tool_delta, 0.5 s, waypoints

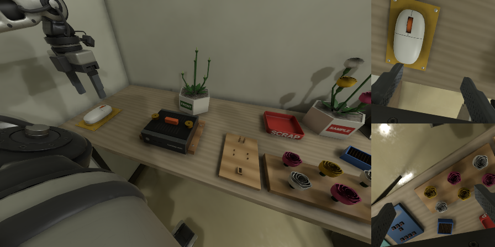R 346 96 41, 0 100 0, -77 0 64, 110. L -313 184 380, 0 100 0, 94 0 -33, 80. Base. Head 40 40. Camera 1119, 0 64 76, 100 0 0

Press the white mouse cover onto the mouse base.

R500500500 L499502498499500500500 B500500500
